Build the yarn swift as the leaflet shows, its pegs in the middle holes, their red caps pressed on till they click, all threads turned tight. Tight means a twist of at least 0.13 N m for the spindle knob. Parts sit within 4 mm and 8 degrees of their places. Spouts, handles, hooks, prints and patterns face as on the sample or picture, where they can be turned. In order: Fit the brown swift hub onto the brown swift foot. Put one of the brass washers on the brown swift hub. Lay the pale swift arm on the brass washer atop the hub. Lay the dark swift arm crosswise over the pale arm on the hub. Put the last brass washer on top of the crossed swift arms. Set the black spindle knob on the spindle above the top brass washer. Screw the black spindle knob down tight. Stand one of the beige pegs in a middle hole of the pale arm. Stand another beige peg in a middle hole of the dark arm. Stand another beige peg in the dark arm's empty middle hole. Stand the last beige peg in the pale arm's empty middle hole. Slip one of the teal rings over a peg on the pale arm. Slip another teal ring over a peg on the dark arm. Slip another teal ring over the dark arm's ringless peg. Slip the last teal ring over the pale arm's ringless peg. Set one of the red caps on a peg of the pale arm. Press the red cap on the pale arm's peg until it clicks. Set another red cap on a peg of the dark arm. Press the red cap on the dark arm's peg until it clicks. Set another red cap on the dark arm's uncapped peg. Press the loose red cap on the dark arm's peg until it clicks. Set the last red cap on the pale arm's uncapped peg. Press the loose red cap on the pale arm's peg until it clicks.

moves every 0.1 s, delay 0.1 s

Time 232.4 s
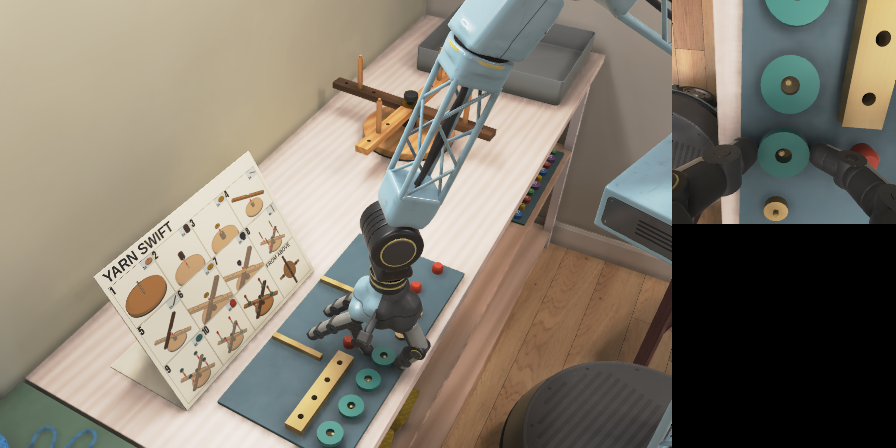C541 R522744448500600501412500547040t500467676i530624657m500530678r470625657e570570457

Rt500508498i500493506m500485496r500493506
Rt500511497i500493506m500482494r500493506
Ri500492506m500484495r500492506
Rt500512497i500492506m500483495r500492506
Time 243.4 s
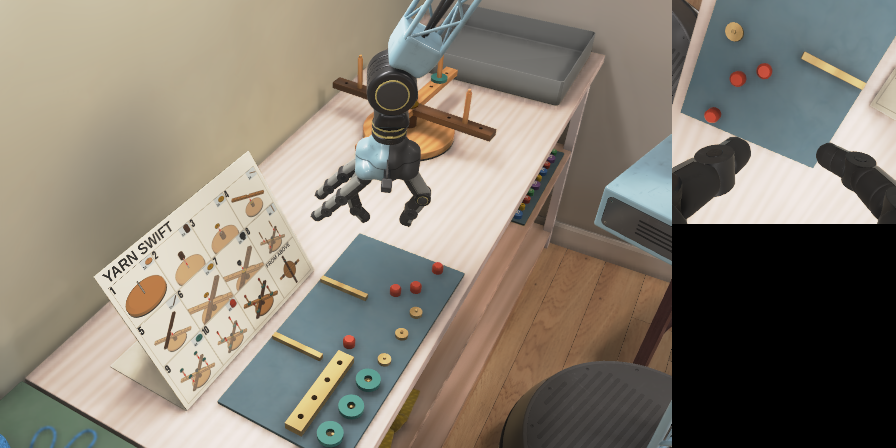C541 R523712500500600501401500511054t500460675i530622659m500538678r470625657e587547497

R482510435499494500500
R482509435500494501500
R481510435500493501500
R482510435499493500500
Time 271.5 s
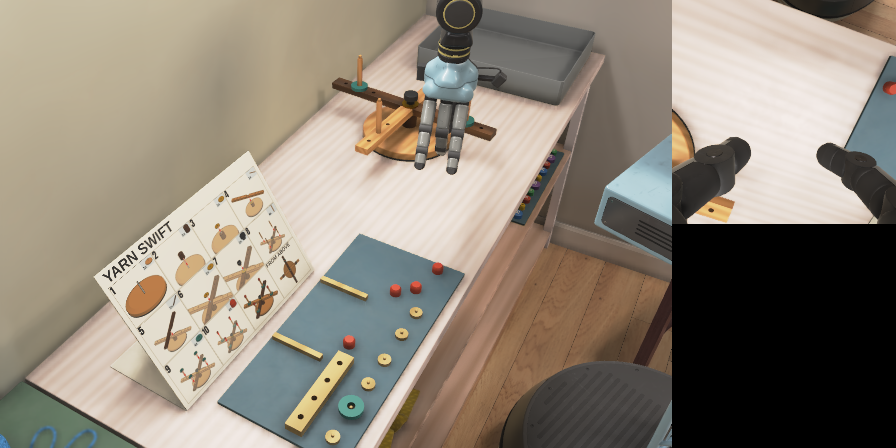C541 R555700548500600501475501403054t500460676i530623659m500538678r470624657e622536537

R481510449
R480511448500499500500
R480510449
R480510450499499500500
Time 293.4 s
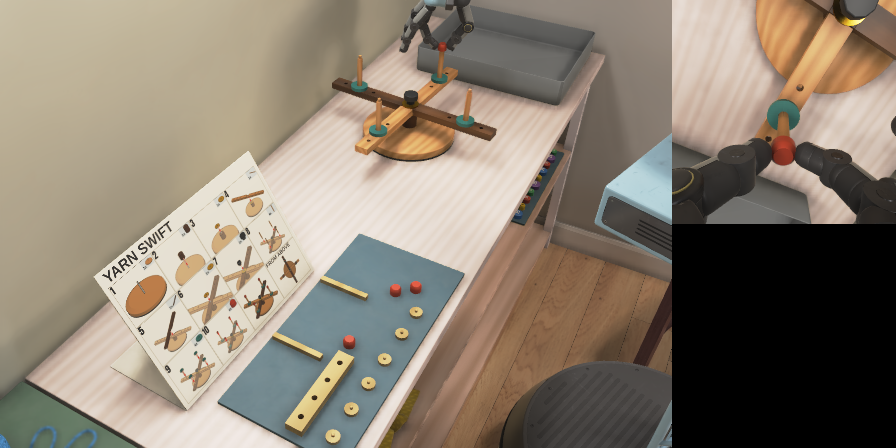C541 R568703660501600501401501512017t500478675i530595676m500519677r470594676e622570579

hold
R500499500t500504499m500494498
Rt500501500m500499500
R500499500t500499500m500501500
R500499500
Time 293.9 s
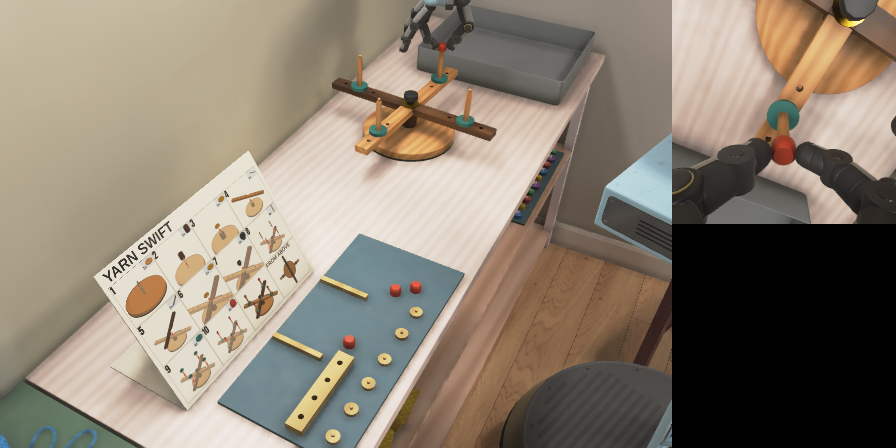C541 R568702660501600501401501512019t500477676i530595676m500520678r470594676e622570579

Rt500499500m500501500
R500499500t500499500
R500494500t500497500m500502500
R501489500
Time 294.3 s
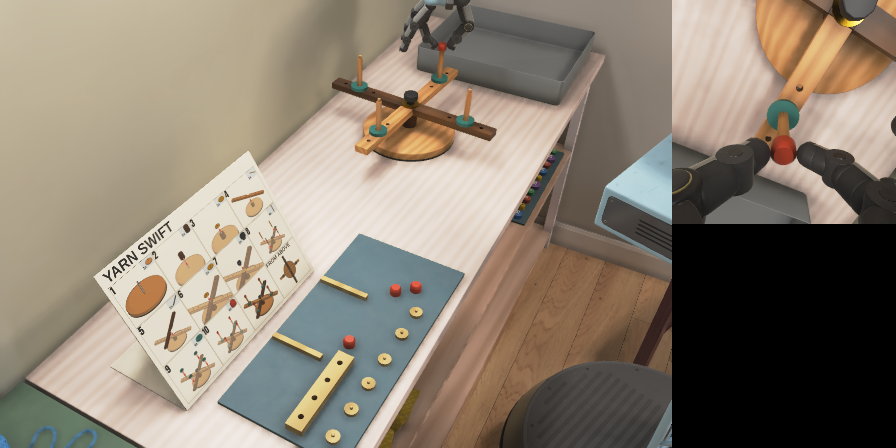C541 R568702660501600501401501512022t500476676i530595676m500521678r470594676e622570579

R506486499t500499500i500505497r500506497
R511489498499500500500i500517491m500502500r500518491
R513495499t500499500i500517491r500520489
R513502499i500516490r500519488
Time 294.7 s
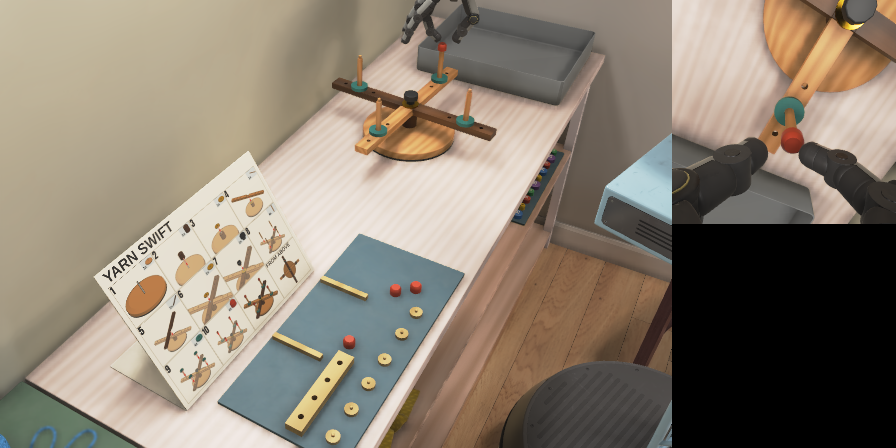C541 R571697659500600500401500512025t500474676i530605672m500523678r470606671e624567578

R509507501498500501500i500513490r500512491
R505509503497500502500i500511491r500510492
R502511505497500502500i500509493
R500511504497500502500
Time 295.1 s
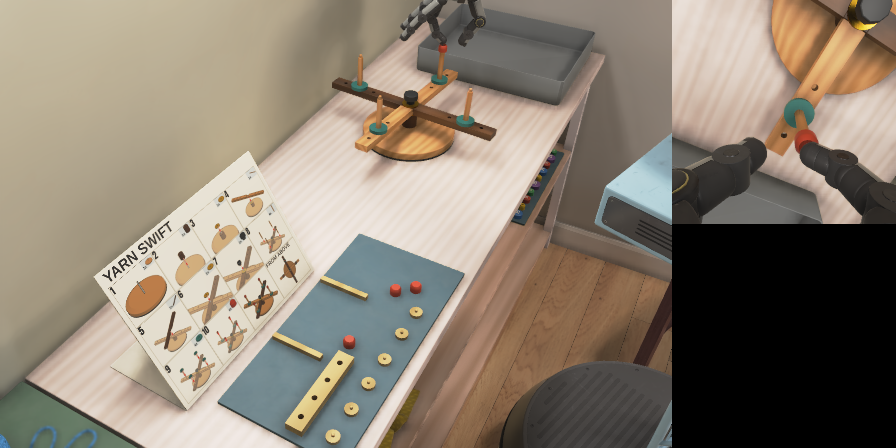C541 R574700660499600497401499512027t500473676i530621660m500523678r470622660e627567580

R498510502m500501501
R498511501498500501500m500503502
R498510501m500505503
Rm500508504
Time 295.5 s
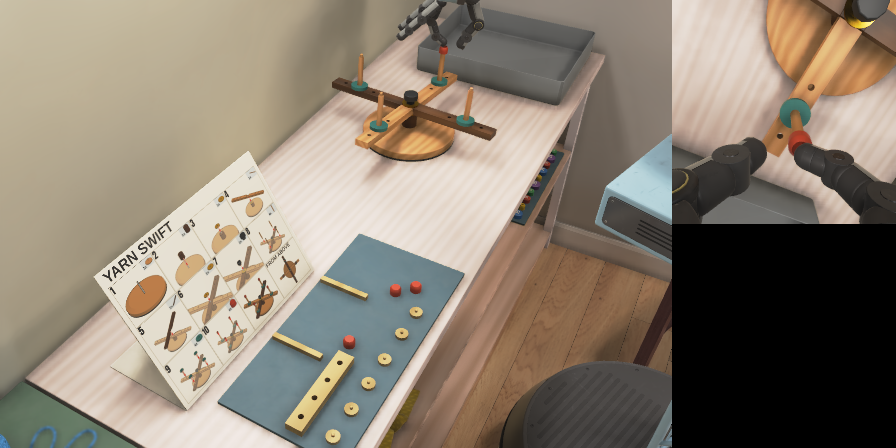C541 R573702661496600495401497512021t500473676i530624657m500518675r470624658e629571583

Rm500510505
Rm500512505
Rm500513506
Rm500514506
Rm500515506
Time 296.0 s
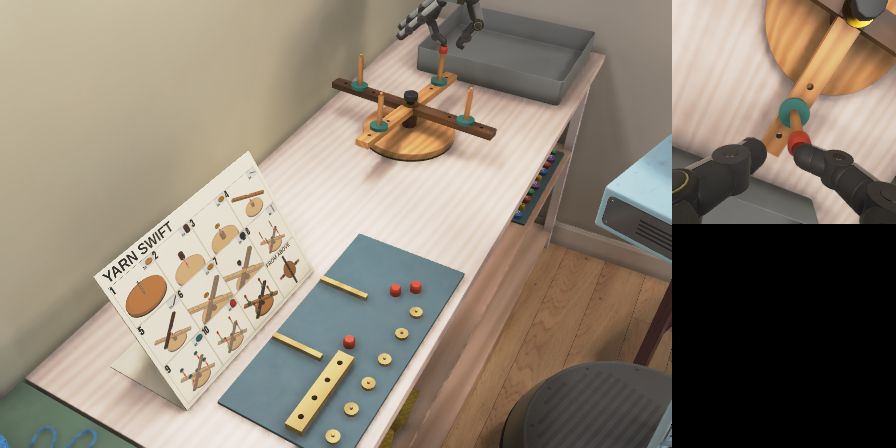C541 R573702662496600495401496512022t500473676i530624658m500518675r470624658e629571583

R501507498m500516506
R504503497501500498500m500516506
R505498496502500497500m500516506
R504495495503500497500
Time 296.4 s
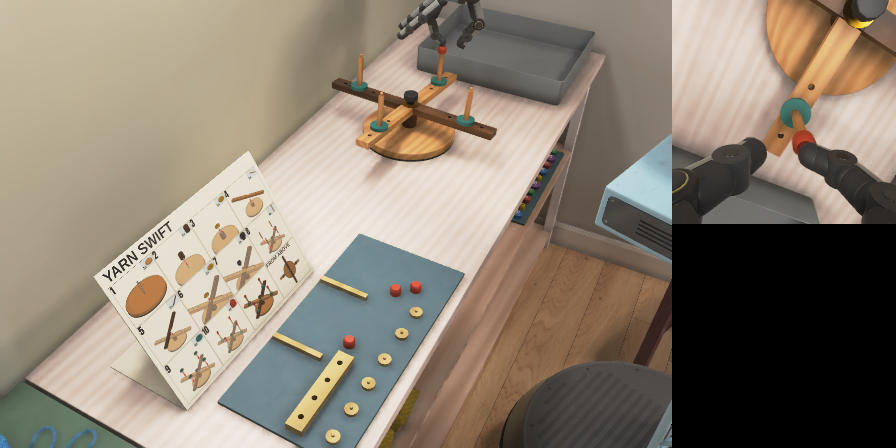C541 R574701661496600495401496512027t500473676i530624658m500524677r470624658e629570582

R502493494503500496500
R500489495503500497500m500502501
R499485496502500498500m500498500
R501484499m500494498
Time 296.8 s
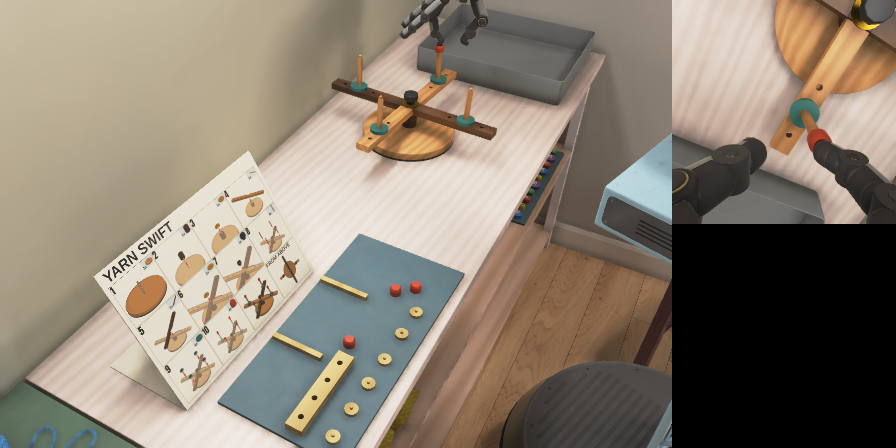C541 R575698659499600500401499512039t500473676i530624658m500536682r470624658e628565578

R501486501m500491497r500501499
R500492500i500500499m500491497
Rm500494498
Ri500501499
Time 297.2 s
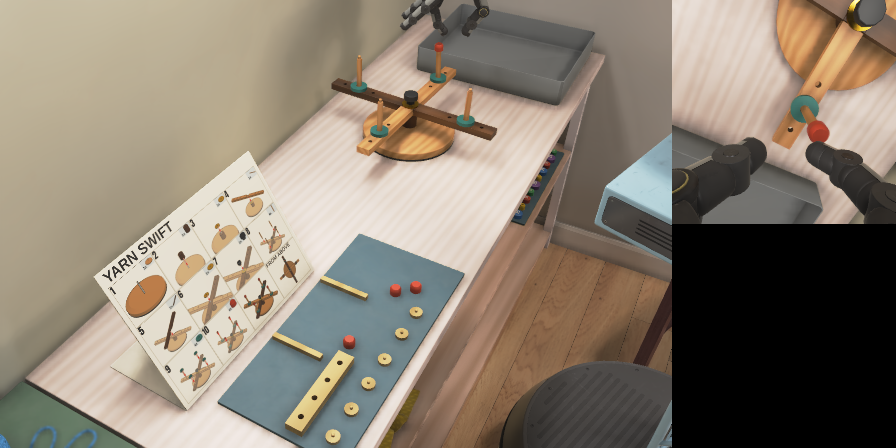C541 R575692659500600500401500512031t500473676i530624658m500527679r470624658e628563576

Ri500503497r500502498
Ri500503497
Ri500505496
Ri500503497
hold
R500498500t500498500i500504496m500502500
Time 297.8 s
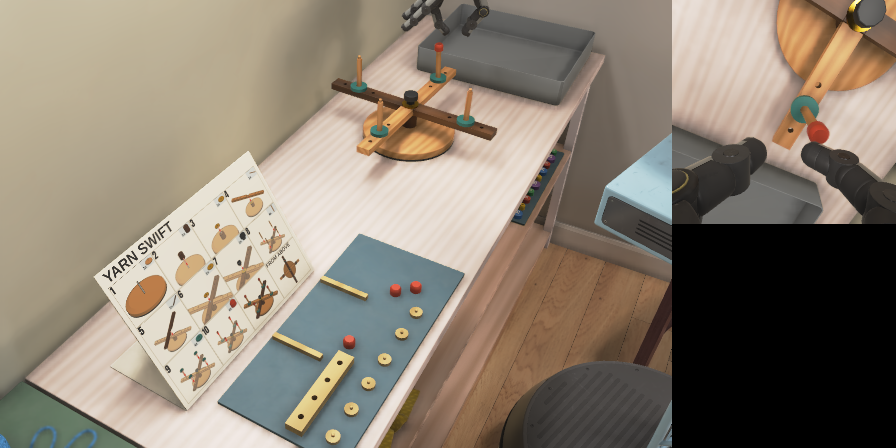C541 R575693659500600500401500512028t500473676i530621660m500525678r470623659e628563576

R498493501t500494500i500503497m500505500
R492490501t500492500i500503497m500508500
R481495502
R475503503i500503497
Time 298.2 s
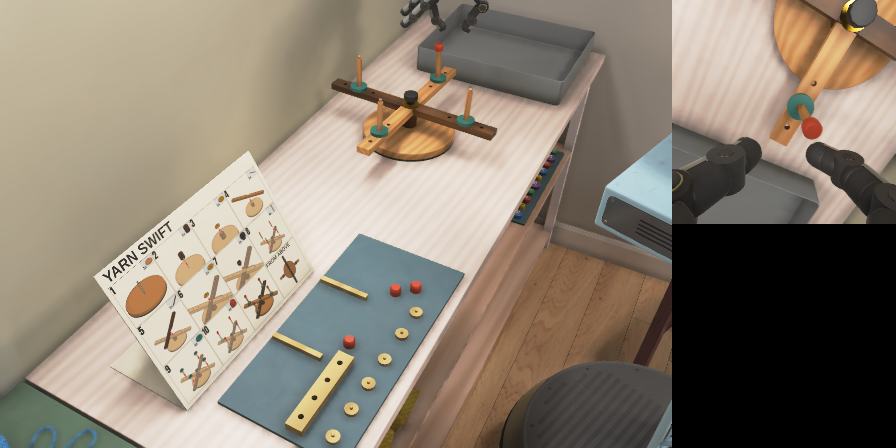C541 R573690659500600500401500512039t500468676i530619662m500530679r470623659e628562575

R480510503i500503497
R491511502i500506494
hold
R499502500
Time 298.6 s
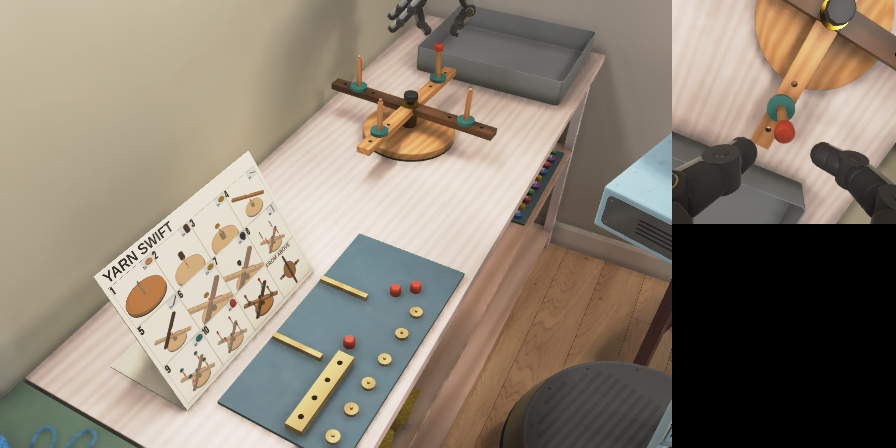C541 R566694660501600500401501512044t500465676i530618663m500533679r470623659e623567577

hold
hold
hold
R502505499
R504511499
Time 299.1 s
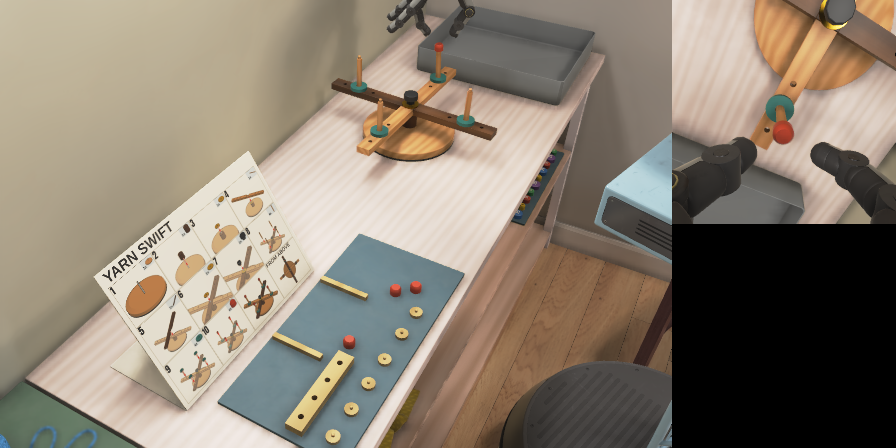C541 R566694660500600500401500512044t500465676i530619662m500533679r470623659e623567577

R504516499
R503517499
R502517499
R502515499
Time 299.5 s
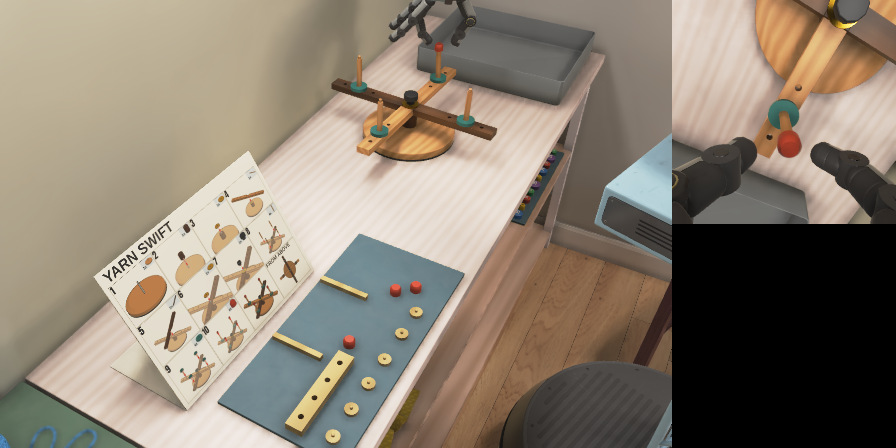C541 R567700660501600500401501512044t500465676i530619662m500533679r470623659e622569579

R504509499
R506503500
R507499500
R506500500
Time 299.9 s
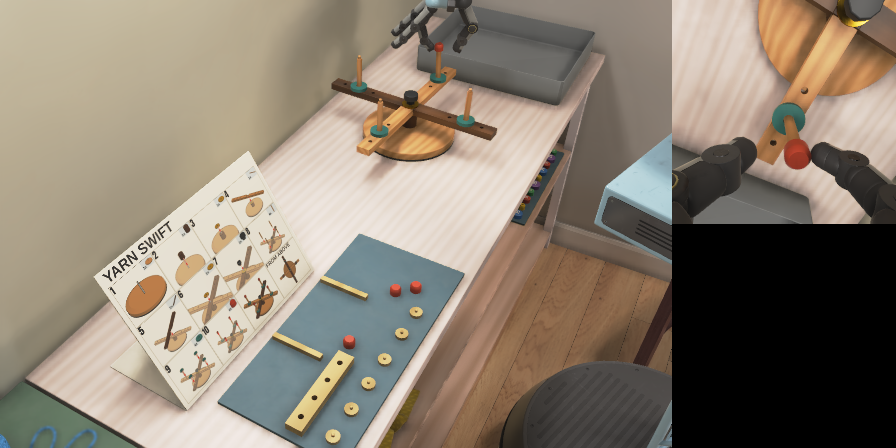C541 R569704660500600500401500512044t500465676i530619662m500533679r470623659e623570580

hold
hold
R498498500
R496497500
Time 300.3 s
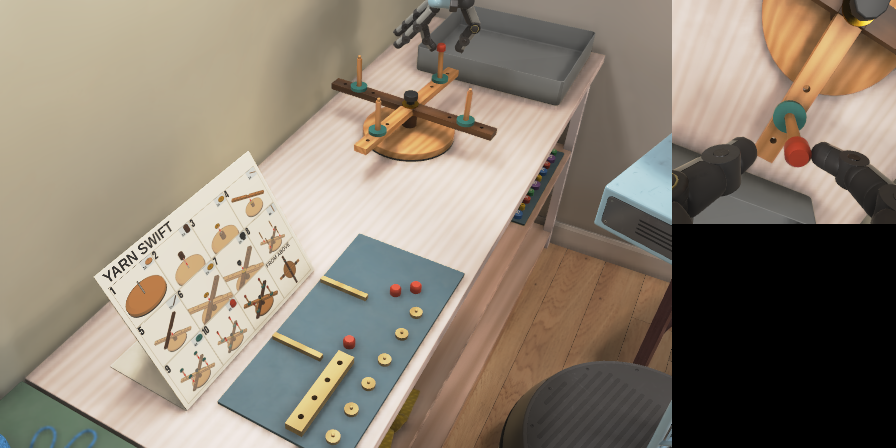C541 R570704660500600500401500512044t500465676i530619662m500533679r470623659e624570580

R496492500
R498487500
R499480500
R500478499
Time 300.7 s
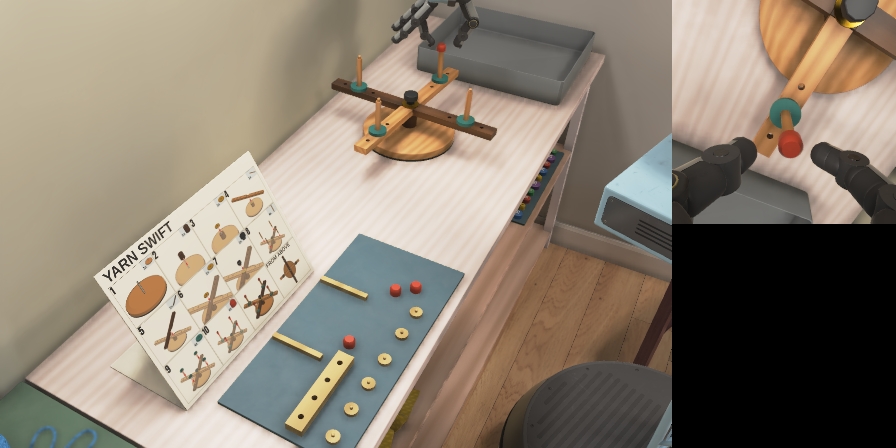C541 R569700660500600500401500512044t500465676i530619662m500533679r470623659e623569579

R500481500
R500487500
hold
hold
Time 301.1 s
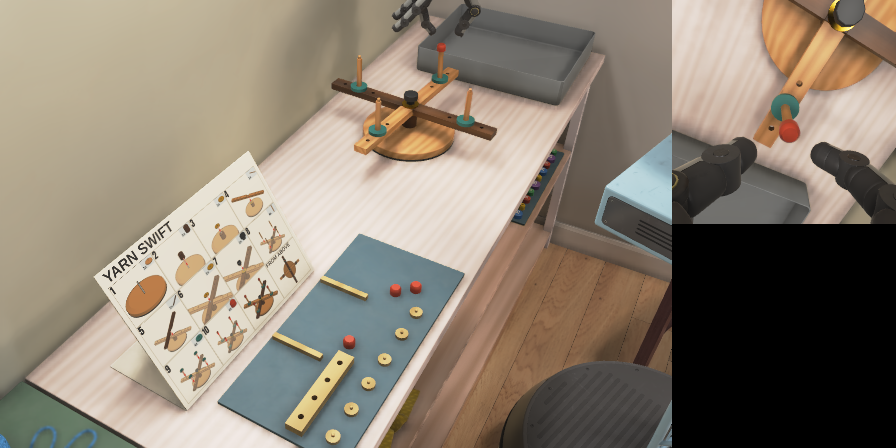C541 R569693660500600500401500512044t500465676i530619662m500533679r470623659e625565576

R500500500
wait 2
R499504500500500499500t500504500m500495500r500502498
R498509501t500505500m500494500
R496515501499499497500t500502500m500499500
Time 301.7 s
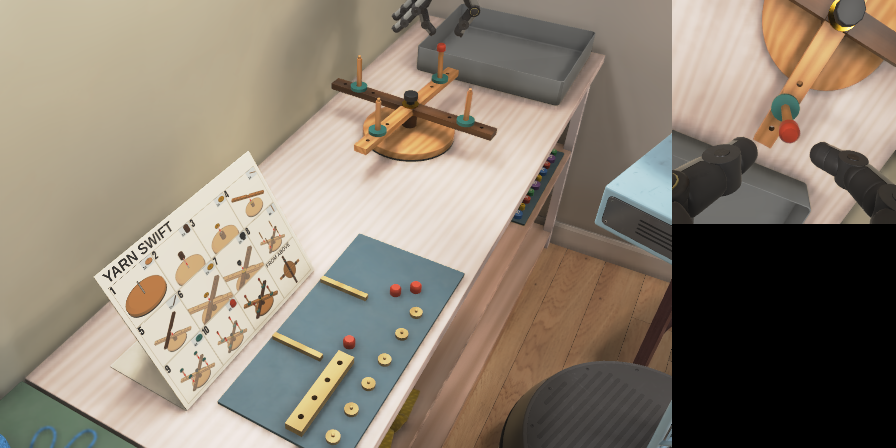C541 R569694660501600500401501512041t500467676i530619662m500531679r470623659e624566577

R495519500499499496500t500505499i500505496m500493498r500501499
R496519500t500501500i500506495m500498500r500503498
R498516500t500503500m500495499r500502498
R501512500t500501500m500501500r500503497
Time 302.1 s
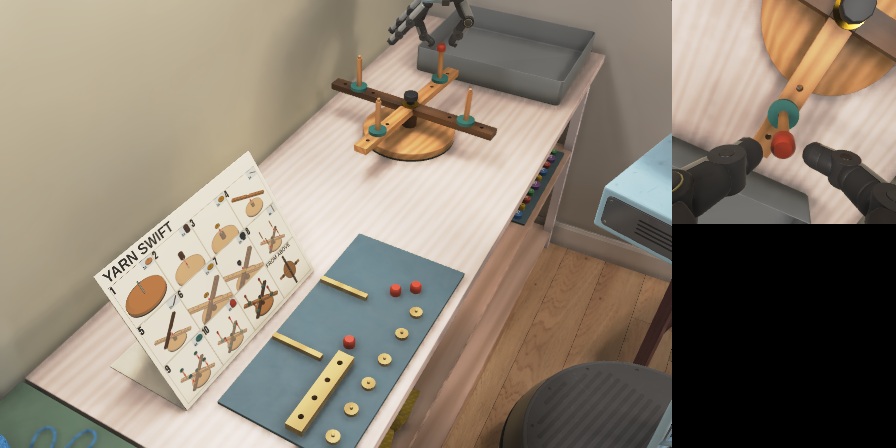C541 R567701660505600499401505511032t500470676i530622659m500526678r470623659e620571579

R500510499m500501500
R500506499r500501499
R500502500
hold
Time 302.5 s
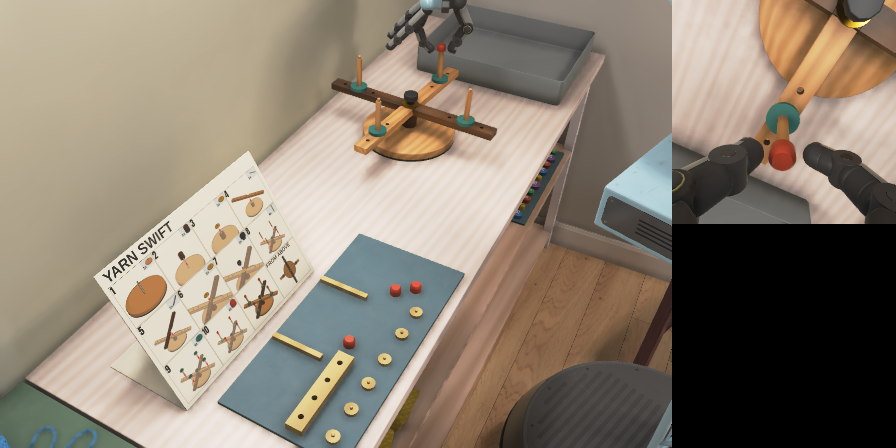C541 R567705660505600499401505511032t500471676i530624657m500526678r470625657e619573580

Rt500501500m500499500
Rt500505500m500495500
Rt500508500m500492500
Rt500501500m500499500
Rt500504499i500499501m500494498r500498502
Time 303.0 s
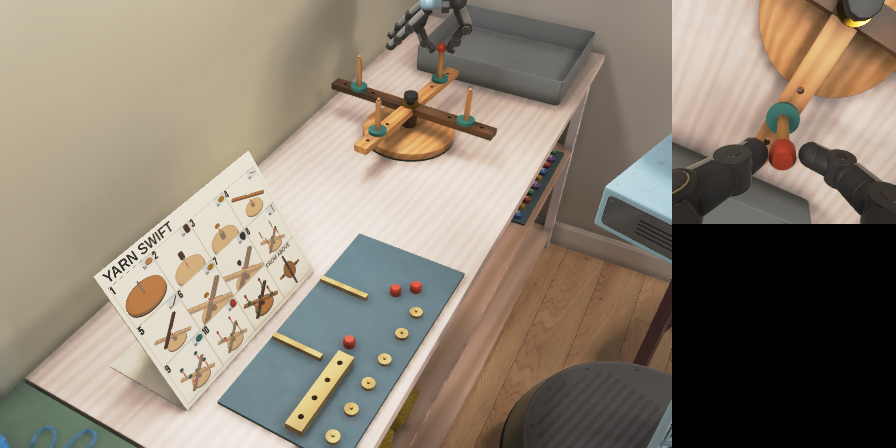C541 R567705660505600499401505511022t500476676i530624657m500521678r470625657e619573580

Rt500501500i500500499m500499500r500501500
Rt500504500m500496500
Rt500501500i500501499m500500501
Rt500505498i500501499m500492497r500497502
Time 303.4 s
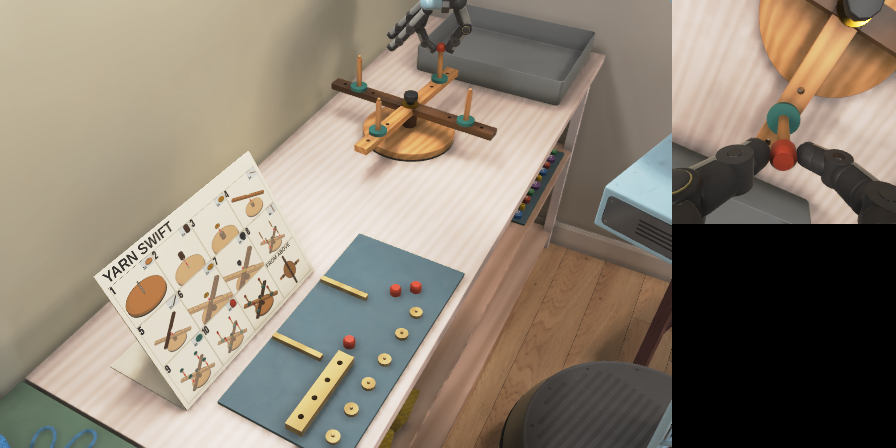C541 R567705660505600499401505511020t500477676i530621660m500520678r470625657e619573580

Rt500510496i500498502m500484493r500494505
Rt500512495i500494505m500480491r500491507
Ri500492506r500492506
Rt500513496i500492506m500481493r500495504
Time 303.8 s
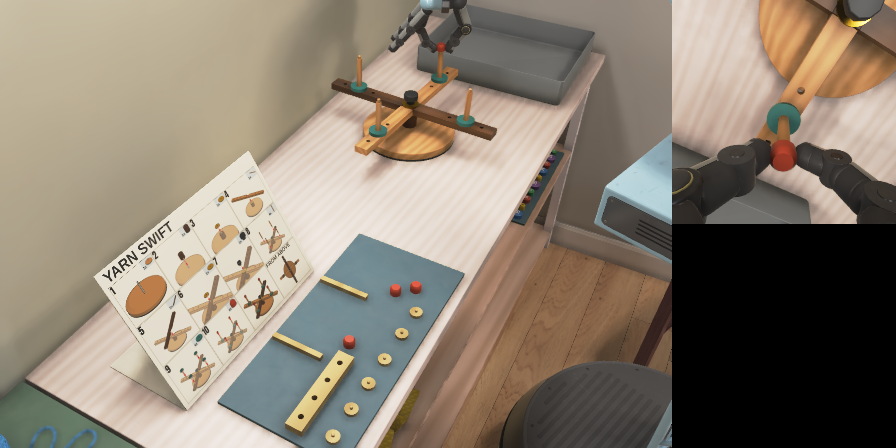C541 R567705660505600499401505511016t500478675i530617664m500518676r470613667e619573580

R501499500t500512496i500494505r500498501
R501499500500500502500i500494504
R502500500501500503500i500497502r500500499
R503500500501500504500
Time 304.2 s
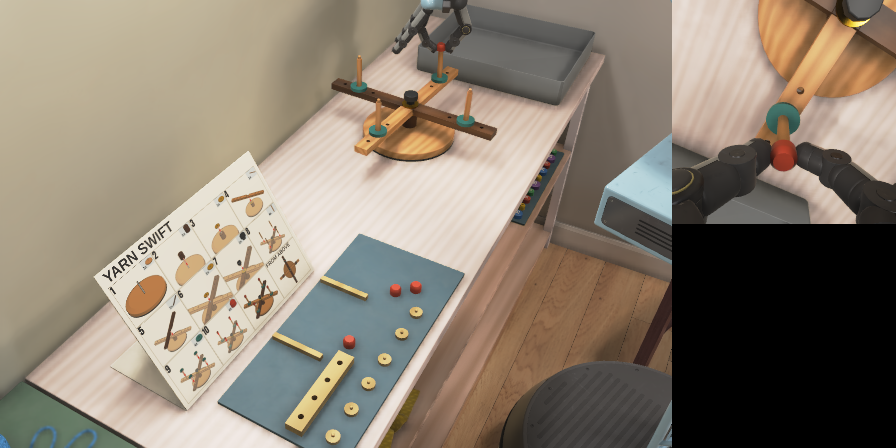C541 R567705660503600499401503511016t500479675i530607671m500518677r470605672e620573580

R502500499501500504500
hold
R501500500500500501500
hold
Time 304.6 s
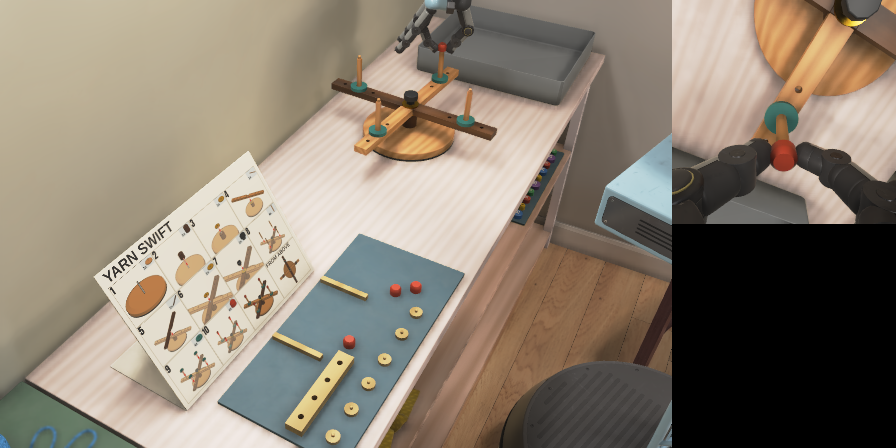C541 R568705660499600501401499511016t500479675i530606672m500518677r470602674e623571580

hold
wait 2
R500499500t500506498i500501499m500490496r500503498
R500498500t500501500i500501500m500499500r500501500
Rt500499500i500501500m500501500
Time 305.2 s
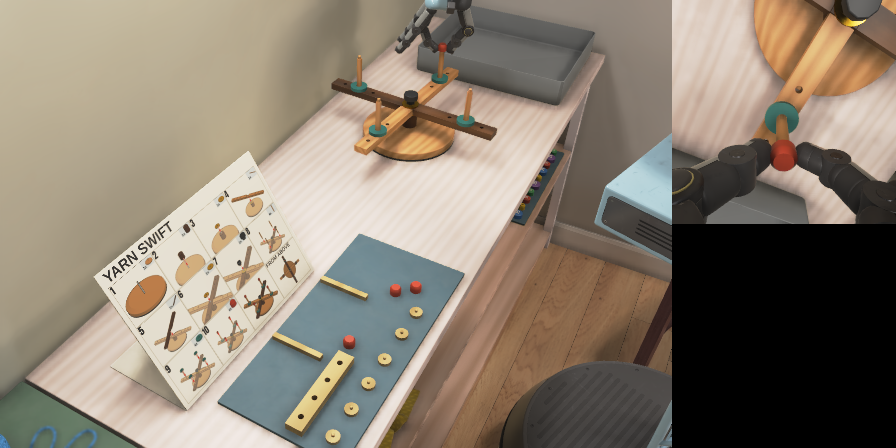C541 R568705660499600500401499511016t500479675i530605672m500518677r470602674e623571580

Rr500501499
Rt500499500m500500499
Rt500499500i500501499m500501500
R500497500t500494500i500505497m500506500r500503498
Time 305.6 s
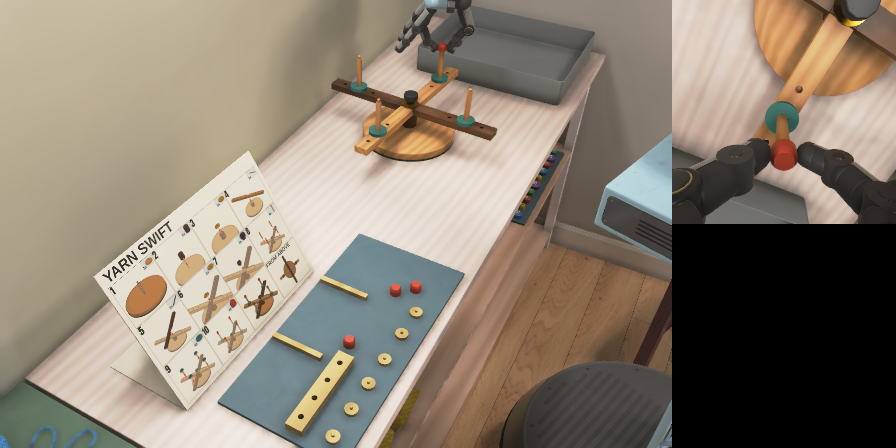C541 R568705660499600500401499511020t500477675i530605672m500520677r470602674e623571580

R500493500t500492500i500512492m500508500r500513491
R500487499t500494500i500510493m500506500r500515490
R500484499i500514489r500515490
R500486500r500511491
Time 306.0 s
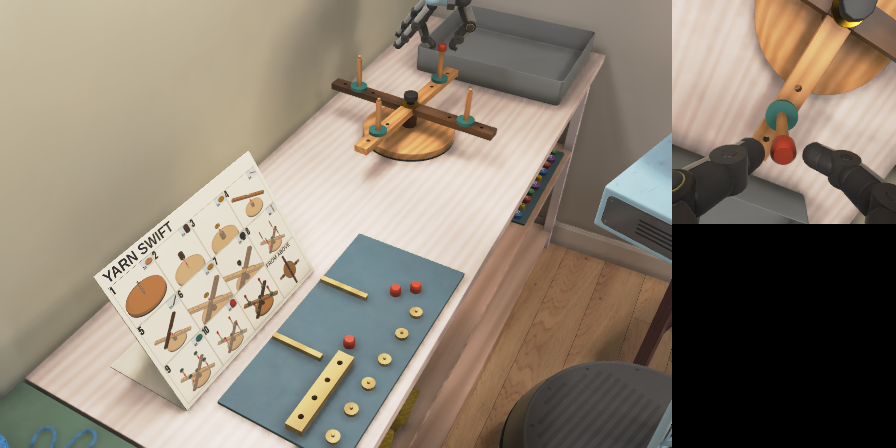C541 R568702660499600500401499511033t500471675i530611668m500527677r470612667e624569579

R500491500i500509493r500507494
R500496500
R500498500i500505496r500505496
Ri500505495
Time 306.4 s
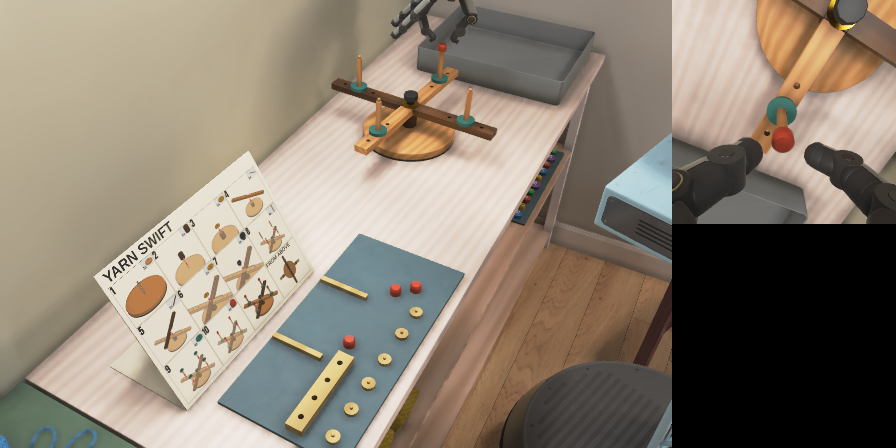C541 R568697660499600501401499511034t500470675i530619662m500527677r470622660e625567578

Ri500504496
Ri500504496
hold
hold
R500494499m500499500
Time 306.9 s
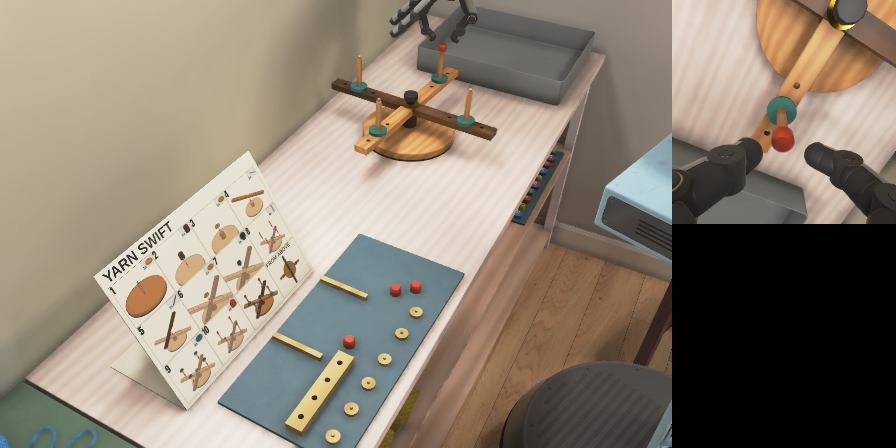C541 R568697660499600500401499511034t500470675i530620661m500527677r470625657e624567578

R500487497t500503499i500503498m500494499r500498502
R498479489t500500501i500504496m500499500r500500499
R495477478t500504500i500502498m500495499r500498501
R491487464500499500500t500500501i500503497m500503501r500501499
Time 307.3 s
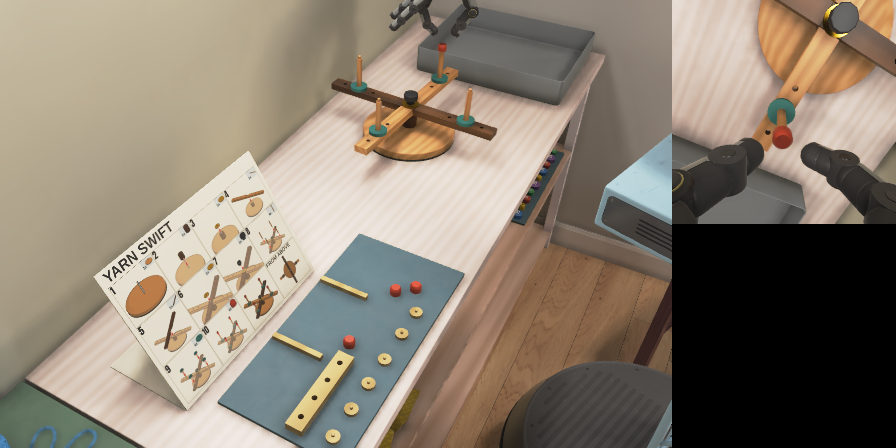C541 R568691657499600501401499511030t500471675i530622659m500524677r470623659e625564576

R488501452500497500500r500505496
R487510447500494500500r500505496
R488511447500492499500t500499500r500503497
R489512447499491499500
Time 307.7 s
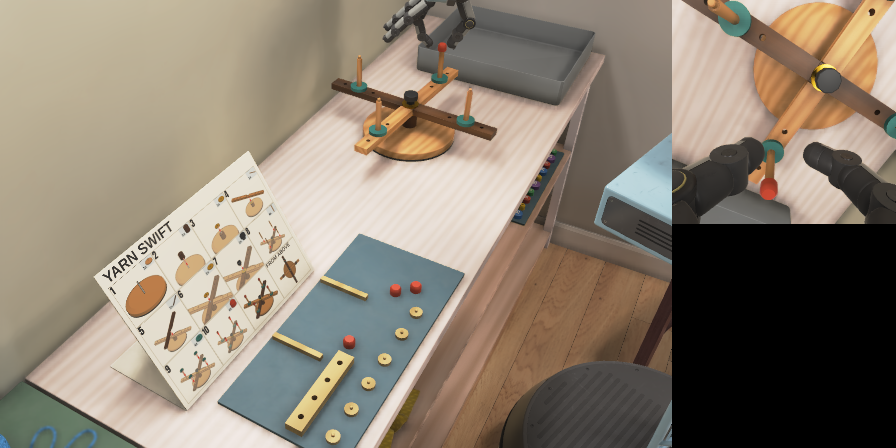C541 R563692637498600501400498505032t500472676i530625657m500527678r470625657e625554566

R488513448499490500500r500501499
R488512448499490500500r500503497
R488511447499490500500
R487512447500489500500
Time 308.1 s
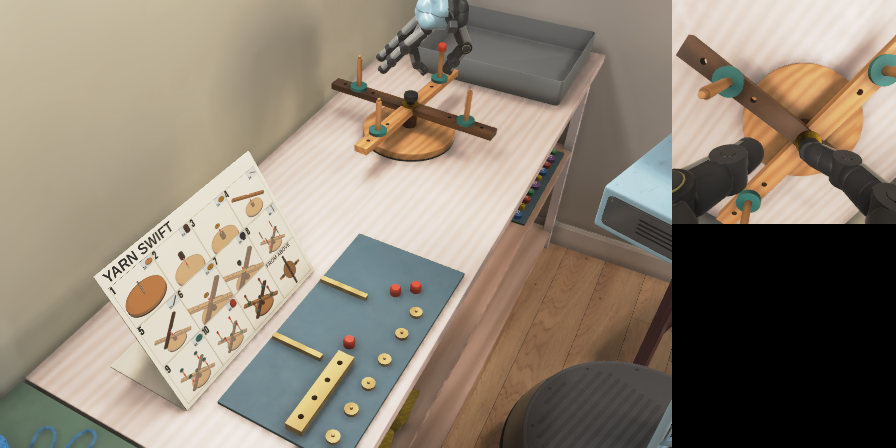C541 R558697614499600500400499491033t500471676i530625657m500527678r470622659e622549558

R488513448500489499500
R488512448499490499500
R488511448499490500500
R488512447500489500500
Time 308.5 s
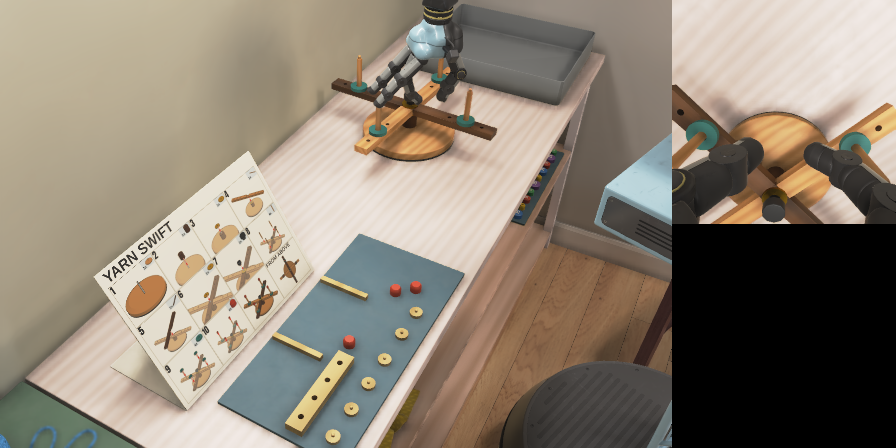C541 R553702592499600500403499475033t500471676i530625657m500527678r470622659e618546551

R488512447500489500500
R487512447499490500500
R488512449499490500500
R489512448500490500500
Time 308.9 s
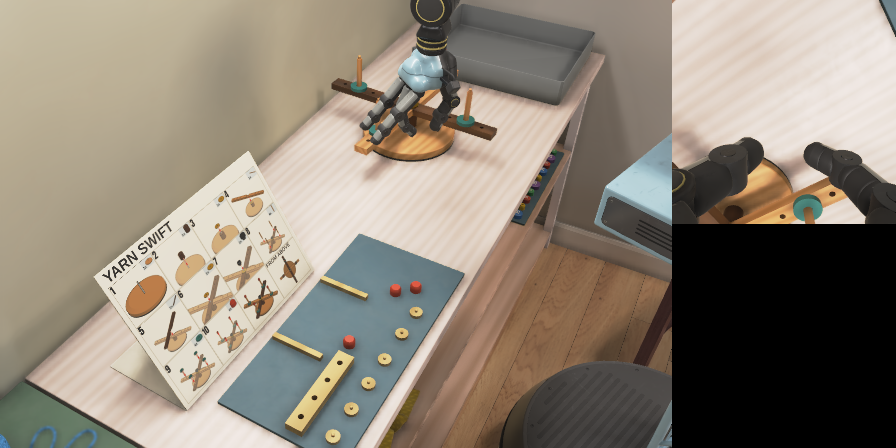C541 R548707569499600500408499460033t500471676i530625657m500527678r470622659e612545543

R488512447500490500500
R487512447500489500500
R488512448499489500500
R488512448500490500500
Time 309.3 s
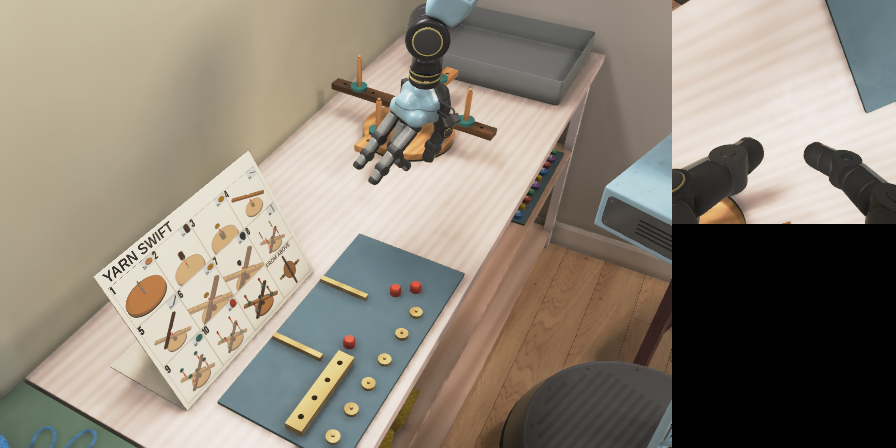C541 R543713546500600500416500446033t500471676i530625657m500527678r470622659e604545535

R489512447500490500500
R488512447500489499500
R488512448499489500500
R488512448499490500500
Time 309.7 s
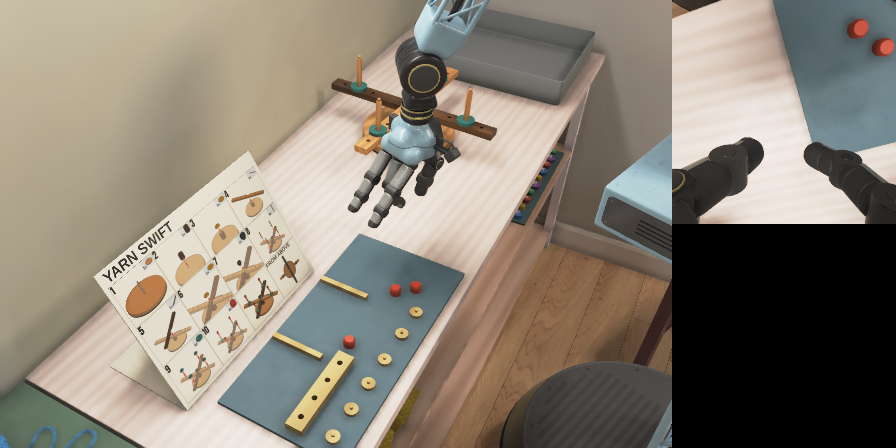C541 R538718524500600501425501434033t500471676i530625657m500527678r470622659e595547525

R488512448500491500500
R488512447500493500500
R488513449500495500500
R490519457500497500500
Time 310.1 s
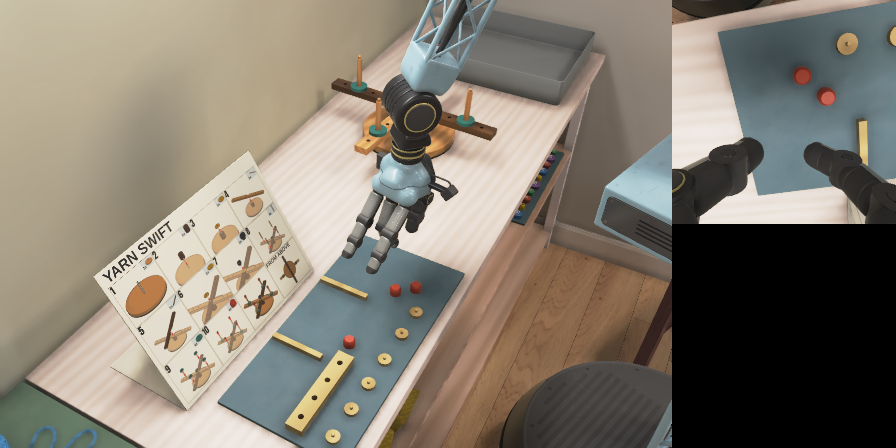C541 R533723501501600501434501425033t500471676i530625656m500527678r470622659e586551513

R493524466
R496522480499499501500
R498515493
R500508500
